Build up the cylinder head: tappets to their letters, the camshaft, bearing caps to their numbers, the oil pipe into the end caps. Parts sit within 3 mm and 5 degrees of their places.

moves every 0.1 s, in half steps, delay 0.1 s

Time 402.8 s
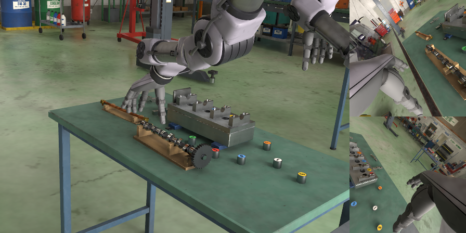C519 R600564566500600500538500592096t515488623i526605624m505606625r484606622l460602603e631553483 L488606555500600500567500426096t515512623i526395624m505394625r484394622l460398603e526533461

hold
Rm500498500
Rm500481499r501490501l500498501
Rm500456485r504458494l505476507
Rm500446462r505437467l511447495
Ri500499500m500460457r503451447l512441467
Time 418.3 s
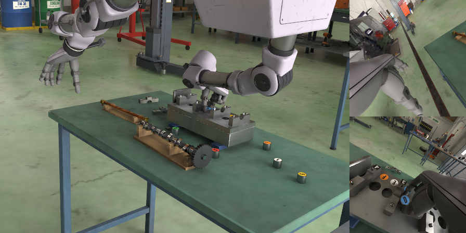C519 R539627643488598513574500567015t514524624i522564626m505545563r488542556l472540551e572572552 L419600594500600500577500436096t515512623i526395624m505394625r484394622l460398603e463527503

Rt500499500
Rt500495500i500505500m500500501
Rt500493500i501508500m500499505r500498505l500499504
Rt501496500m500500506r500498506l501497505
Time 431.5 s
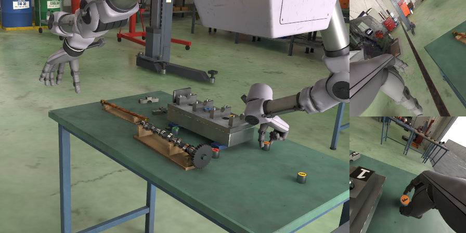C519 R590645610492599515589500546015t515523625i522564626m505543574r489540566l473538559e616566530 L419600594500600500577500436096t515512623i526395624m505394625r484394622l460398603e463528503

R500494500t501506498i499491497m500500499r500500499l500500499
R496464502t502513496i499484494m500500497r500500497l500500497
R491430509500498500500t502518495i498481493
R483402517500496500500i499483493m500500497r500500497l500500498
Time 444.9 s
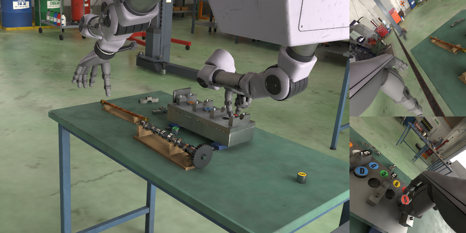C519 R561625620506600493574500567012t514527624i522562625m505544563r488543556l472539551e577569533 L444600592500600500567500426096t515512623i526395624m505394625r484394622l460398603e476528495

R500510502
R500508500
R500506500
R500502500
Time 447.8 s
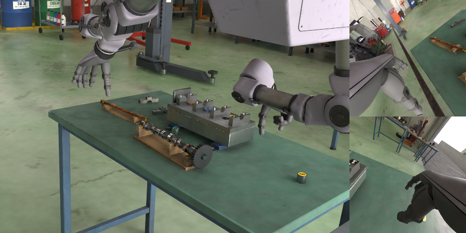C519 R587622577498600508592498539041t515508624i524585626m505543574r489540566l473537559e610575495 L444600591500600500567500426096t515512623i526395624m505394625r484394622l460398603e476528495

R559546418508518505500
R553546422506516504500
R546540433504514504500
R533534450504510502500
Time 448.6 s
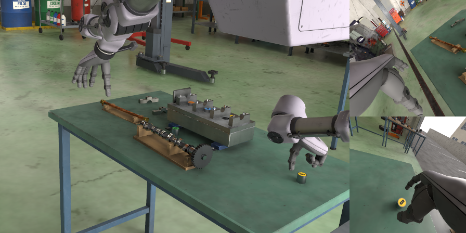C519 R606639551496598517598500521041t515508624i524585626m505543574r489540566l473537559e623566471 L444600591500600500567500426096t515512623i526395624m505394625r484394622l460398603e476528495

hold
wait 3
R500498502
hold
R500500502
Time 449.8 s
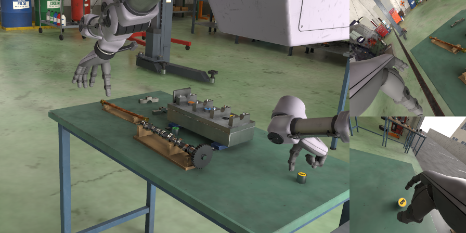C519 R605640551496598517598500521041t515508624i524585626m505543574r489540566l473537559e623567472 L445600592500600500567500426096t515512623i526395624m505394625r484394622l460398603e476528495

R500520498t500511500i499490500
R502512500i499489500
Rt500508500i499489500
Rt500508500i499489500
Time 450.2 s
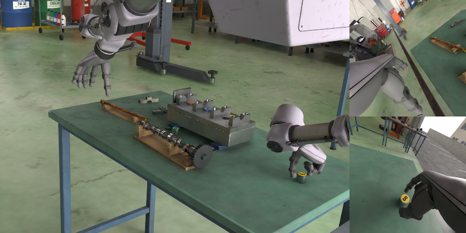C519 R605645551496598517598500521023t515520624i523573626m505543574r489540566l473537559e621568473 L444600591500600500567500426096t515512623i526395624m505394625r484394622l460398603e476528495

Rt500509500i500495500
Rt500505500i500495500
Rt501502499i500494498
Rt501508497i499487495m500500498r500500498l500501498
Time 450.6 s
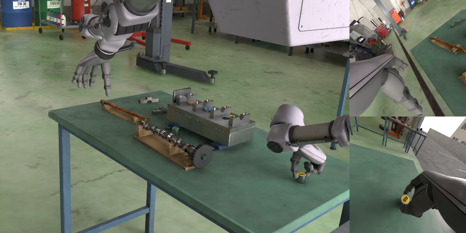C519 R605645551496598517598500521013t515527625i522565626m505543574r489540566l473537559e621568473 L444600592500600500567500426096t515512623i526395624m505394625r484394622l460398603e476528495

Rt502516495i499482493m500500497r500500497l500500497
R493486508t502519495m500500497r500500497
R483460523500496500500t503519495m500500497r500500497l500500498
R467444548500490500500m500500497r500500497l500500498
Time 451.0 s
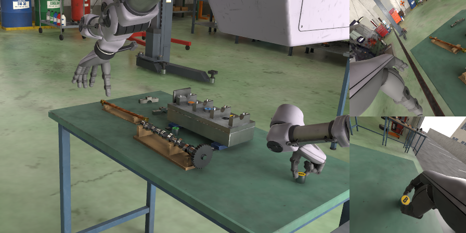C519 R605644552496598517598500521012t514526624i522562625m505543571r489540563l473537557e621568473 L445600591500600500567500426096t515512623i526395624m505394625r484394622l460398603e476528495

R449446575500486500500i499484494m500500497r500500497l500500498
R436450592500484500500m500500497r500500497l500500498
R432452599500482500500
R434452596500480500500t504518495m500500497r500501497l500501498
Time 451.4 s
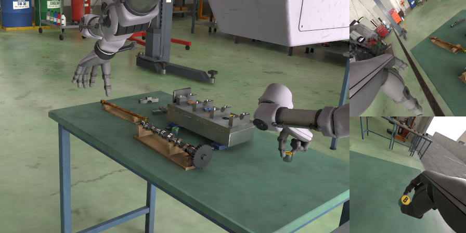C519 R595632567494598516595500530012t513526624i522562625m505544567r489540559l473538554e617572483 L444600592500600500567500426096t515512623i526395624m505394625r484394622l460398603e476528495

R434452596500480500500
R434452594500482500500
R434452596502482500500m500501498r500501499l500501499
R434452596502482500500
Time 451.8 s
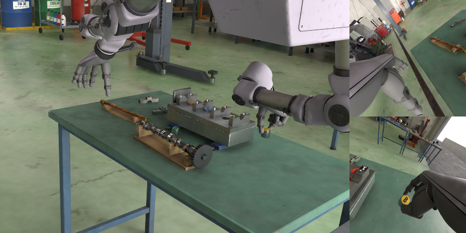C519 R580622588492599515590500544012t514526624i522562625m505544564r488541557l473538553e606576501 L445600592500600500567500426096t515512623i526395624m505394625r484394622l460398603e476528495

R434452594500482500500
R434460594500482500500r500501500l500501499
R432476599502480500500
R440504588502480500500
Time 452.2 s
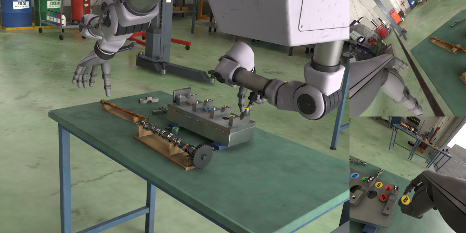C519 R566612609490599514583500556012t514526624i522562625m505545563r488542556l472540552e593575519 L444600592500600500567500426096t515512623i526395624m505394625r484394622l460398603e476528495

R452536569502484502500
R469554544500488502500
R482554525500492500500
R491538513502496500500
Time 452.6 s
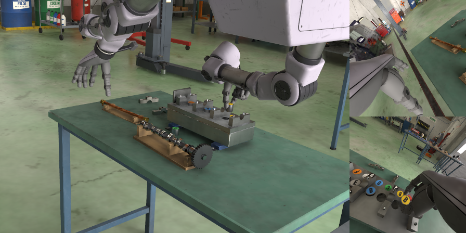C519 R556617625489599512575501566012t514526624i522562625m505545563r488543556l472540551e582571530 L444600592500600500567500426096t515512623i526395624m505394625r484394622l460398603e476528495

hold
Rt505518495
hold
hold
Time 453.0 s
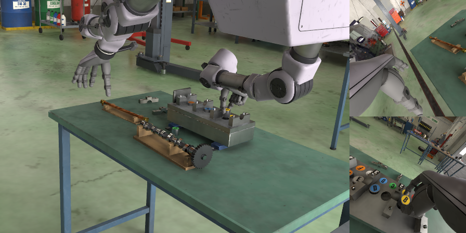C519 R555622627489599513574500567012t514526624i522562625m505545563r488543556l472540551e580571531 L445600591500600500567500426096t515512623i526395624m505394625r484394622l460398603e476528495

hold
hold
R498502500
R498504500
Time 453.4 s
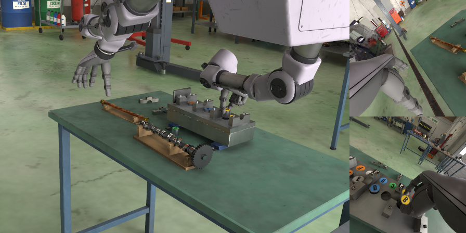C519 R554622627488598513574500567012t515526624i522562625m505545563r488543556l472540551e580571531 L445600592500600500567500426096t515512623i526395624m505394625r484394622l460398603e476528495

R498506500
R500510500
R500512500
R500510500
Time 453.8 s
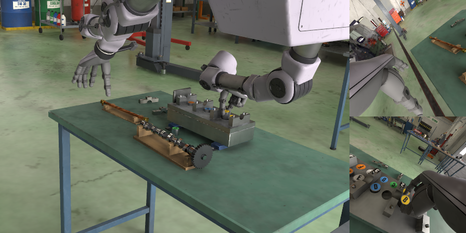C519 R554624627488598513574500567012t515526624i522562625m505545563r488543556l472540551e579571531 L444600592500600500567500426096t515512623i526395624m505394625r484394622l460398603e476528495

R500510500
R500512500
R500512500
R500508500
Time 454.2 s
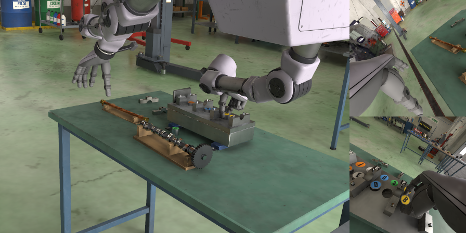C519 R554627627488598513574500567012t515526624i522562625m505545563r488543556l472540551e579571531 L444600591500600500567500426096t515512623i526395624m505394625r484394622l460398603e476528495

R500506500
hold
R500502500
hold
Rt503514496i499488496
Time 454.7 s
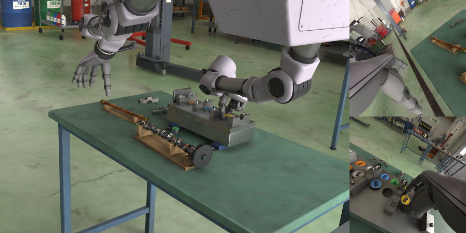C519 R554627627488598513574500567012t515526624i522562625m505545563r488543556l472540551e579571531 L445600592500600500567500426096t515512623i526395624m505394625r484394622l460398603e476528495

Rt501505499i500496499
R500500500t500499500i500501500
hold
R500498500t500499500
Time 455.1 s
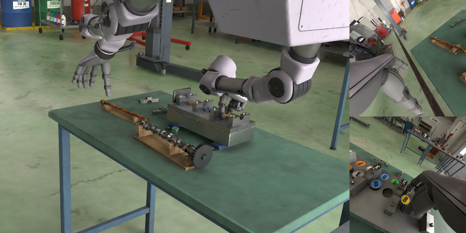C519 R554627627488598513574500567014t515525624i522564625m505545563r488543556l472540551e579571531 L445600592500600500567500426096t515512623i526395624m505394625r484394622l460398603e476528495

Rt500499500i500500499
Rt500497500i500502500
Rt501494500i501507500m500499503r500499503l500499502
Rt501496500i501507500m500499507r500499505l501498505
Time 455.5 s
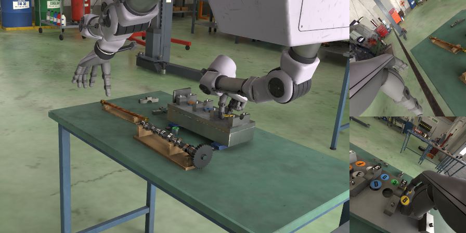C519 R554627627488598513574500567017t515523624i522566625m505545563r488543556l472540551e579571531 L444600592500600500567500426096t515512623i526395624m505394625r484394622l460398603e476528495

Rt500499500i500505500m500498507r500499505l501498506
R500496500m500500506r500499505l500499505
R500470500m500500505r500499504l500500503
R500444500m500501503r500499504l500500502
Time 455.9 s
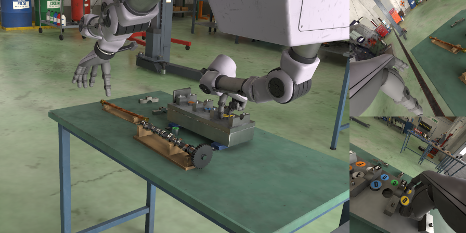C519 R554626627488598513574500567022t515520624i523572625m505543571r489541563l473538558e579571531 L444600591500600500567500426096t515512623i526395624m505394625r484394622l460398603e476528495

R500432500
R500438500m500500501
R500448500
R500462502
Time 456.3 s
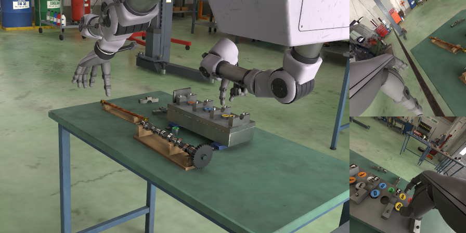C519 R554612627488598513574500567022t515520624i523572625m505543574r489541566l473538559e581571531 L444600592500600500567500426096t515512623i526395624m505394625r484394622l460398603e476528495

R500478500
hold
R500500500
hold
hold
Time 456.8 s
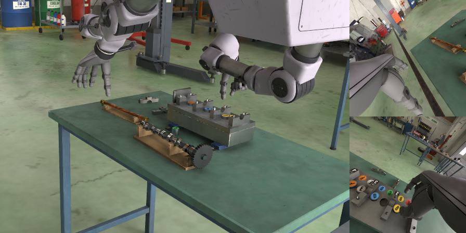C519 R554608627488598513574500567022t515520624i523572625m505543574r489541566l473538559e581570532 L444600591500600500567500426096t515512623i526395624m505394625r484394622l460398603e476528495

B499498502
B497495505
B495492509
B494489513
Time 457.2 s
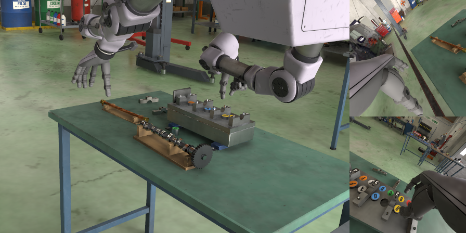C519 R554608627488598513574500568022t515520624i523572625m505543574r489541566l473538559e581570533 L445600591500600500568500426096t515512623i526395624m505394625r484394622l460398603e477528495

B492485516
B489481520
B487478523
B486475527
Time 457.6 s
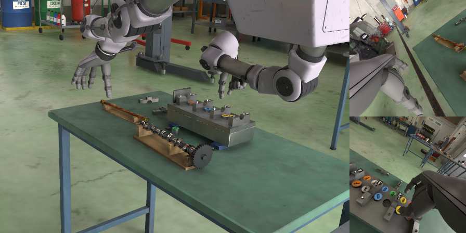C519 R552608629488598512570500572022t515520624i523572625m505543574r489541566l473538559e585570536 L445600587500600500572500430096t515512623i526395624m505394625r484394622l460398603e482528493

B485472530
B483468534
B481466536
B479463540
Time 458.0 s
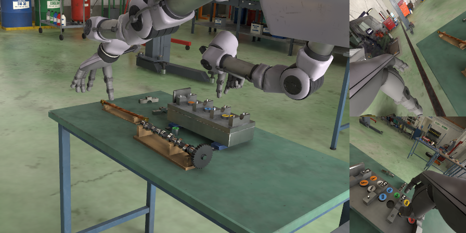C519 R550608631487598511563500578022t515520624i523572625m505543574r489541566l473538559e590570541 L447600579500600500578500437096t515512623i526395624m505394625r484394622l460398603e492528490

B478460543
B476456546
B475454549
B474451552
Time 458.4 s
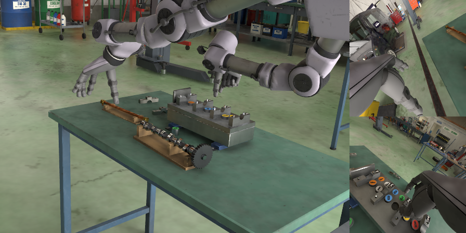C519 R546608634485598509552500585022t515520624i523572625m505543574r489541566l473538559e598570550 L451600569500600500586500448096t515512623i526395624m505394625r484394622l460398603e507528486

B474450553
B472448555
B471446558
B470443560
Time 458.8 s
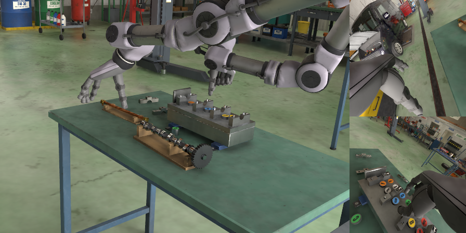C519 R540608638484598507537500593022t515520624i523572625m505543574r489541566l473538559e605570563 L458600557500600500593500463096t515512623i526395624m505394625r484394622l460398603e526528485

B469441562
B468439564
B468439564
B467436567
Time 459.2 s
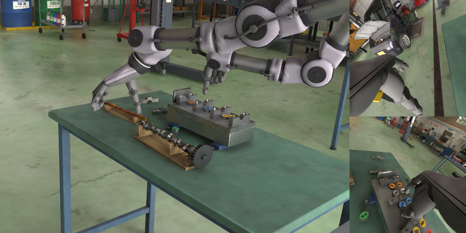C519 R534609640483599503519500598022t515520624i523572625m505543574r489541566l473538559e611570579 L468600546500600500598500481096t515512623i526395624m505394625r484394622l460398603e548528487

B467436567
B467435568
B466433571
B466432571
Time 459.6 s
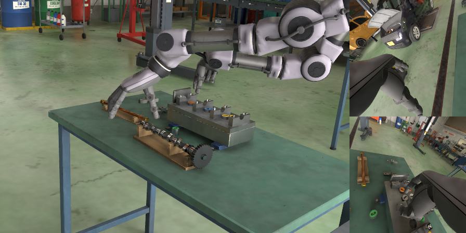C519 R526608641483599500498500600022t515520624i523572625m505543574r489541566l473538559e615570597 L481600535500600500600500502096t515512623i526395624m505394625r484394622l460398603e571528495

B465433571
B465433571
B466434570
B466432571
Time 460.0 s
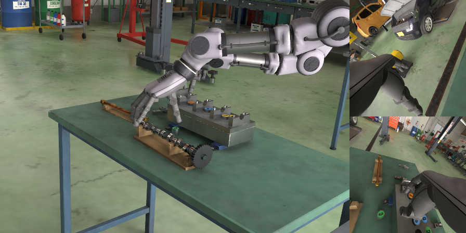C519 R518609640483599496477500597022t515520624i523572625m505543574r489541566l473538559e614570617 L497600527500600500597500524096t515512623i526395624m505394625r484394622l460398603e593528507

B466433569
B466433570
B466434570
B467436567
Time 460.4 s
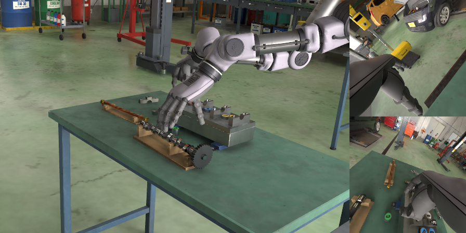C519 R510608639485599493456500590022t515520624i523572625m505543574r489541566l473538559e609570636 L513600524500600500590500544096t515512623i526395624m505394625r484394622l460398603e612528525

B467436567
B468438566
B469441563
B469441562
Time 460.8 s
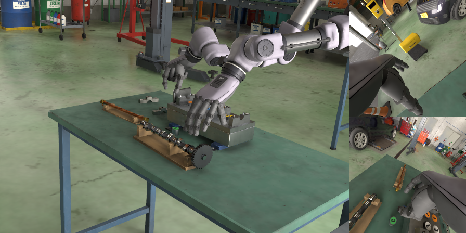C519 R503608635486599490439500579022t515520624i523572625m505543574r489541566l473538559e600570652 L529600523500600500579500561096t515512623i526395624m505394625r484394622l460398603e626528544

B470443560
B471444559
B472447556
B472448555
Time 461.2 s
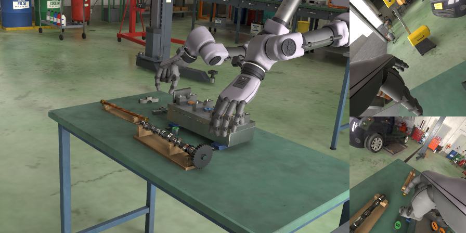C519 R497608630488599487426500567022t515520624i523572625m505543574r489541566l473538559e590570666 L544600525500600500567500574096t515512623i526395624m505394625r484394622l460398603e635528564

B474452551
B476455548
B477457546
B478459544
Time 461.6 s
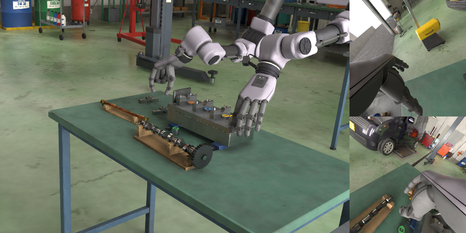C519 R493608626490599486416500555022t515520624i523572625m505543574r489541566l473538559e579570675 L556600529500600500555500584096t515512623i526395624m505394625r484394622l460398603e640528582

B479462541
B481466536
B482468533
B484472530
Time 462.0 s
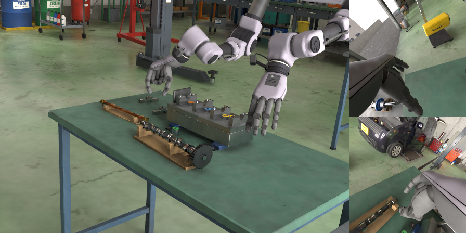C519 R491608622492599485410500544022t515520624i523572625m505543574r489541566l473538559e569570682 L564600534500600500544500590096t515512623i526395624m505394625r484394622l460398603e642528597

B485474528
B487478524
B489481521
B491485517
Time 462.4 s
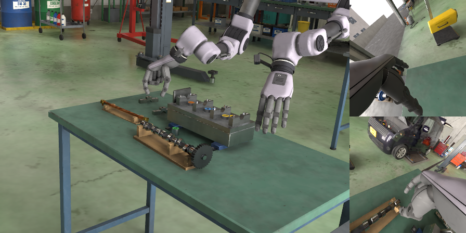C519 R489608620493599484407500537022t515520624i523572625m505543574r489541566l473538559e563570685 L570600537500600500537500593096t515512623i526395624m505394625r484394622l460398603e642528607

B493488513
B495491509
B497494506
hold
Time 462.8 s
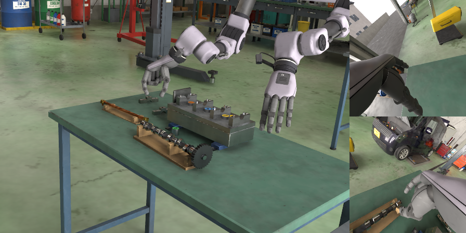C519 R489608618494598484406500533022t515520624i523572625m505543574r489541566l473538559e559570687 L572600539500600500533500594096t515512623i526395624m505394625r484394622l460398603e642528612

hold
hold
R504506504500484500500t500496500i500505500
R508512507500464500500t500492500i501508500
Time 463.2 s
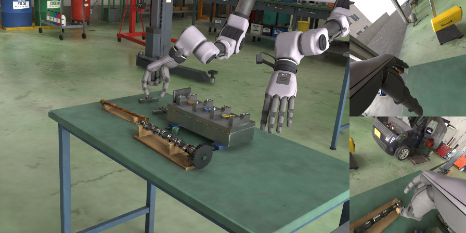C519 R489608618494598483405500532022t515520624i523572625m505543574r489541566l473538559e559570687 L572600539500600500533500594096t515512623i526395624m505394625r484394622l460398603e642528613

R511518511500452500500t500489500i501511500
R513520509500446500500t500490500i501509500
R513520509500442500500t500494500
R513520509498442500500
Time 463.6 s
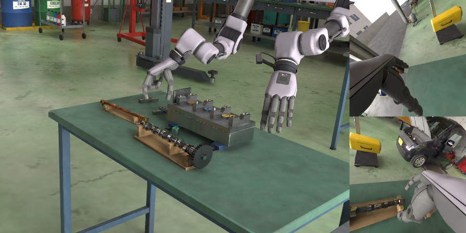C519 R492612620501599483400500495040t515509624i524584625m505543574r489541566l473538559e558573698 L572600539500600500533500594096t515512623i526395624m505394625r484394622l460398603e642528612

R511520511498442500500
R513520511500442500500
R513520509500442498500
R513520509500444498500
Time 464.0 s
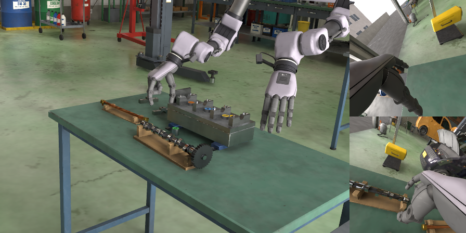C519 R495617622508599485412500453042t515507624i524585625m505543574r489541566l473538559e554572711 L572600539500600500533500594096t515512623i526395624m505394625r484394622l460398603e642528613

R513520509498442500500
R513520509498442500500
R513522511500442498500
R513520509500442498500
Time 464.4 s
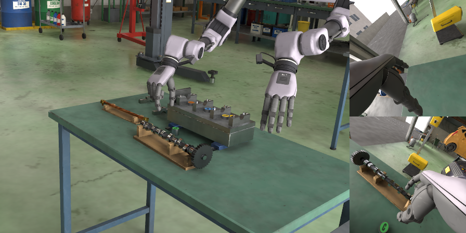C519 R498622624513599490440499420042t515507624i524585625m505543574r489541566l473538559e547569719 L572600539500600500533500594096t515512623i526395624m505394625r484394622l460398603e642528613

R513520509500442498500
R513520509500442500500
R512520507500442500500
R512520507500442498500
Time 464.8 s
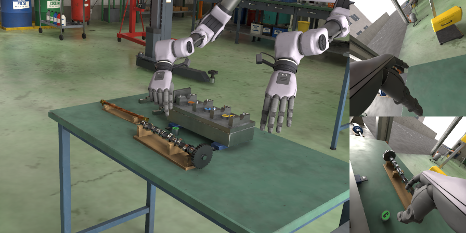C519 R501626627516599496480500402042t515507624i524585625m505543574r489541566l473538559e540564720 L572600539500600500533500594096t515512623i526395624m505394625r484394622l460398603e642528613

R514520507500442498500
R515518509500442500500
R515520509500442500500
R515520509500442500500
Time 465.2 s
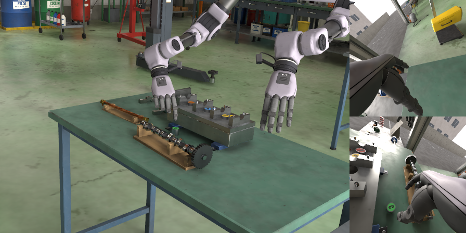C519 R504631629517599504523500403042t515507624i524585625m505543574r489541566l473538559e536562713 L572600539500600500533500594096t515512623i526395624m505394625r484394622l460398603e642528613

R514520507502442500500
R514520507502444500500
R512518507500450500500
R510516507500458500500
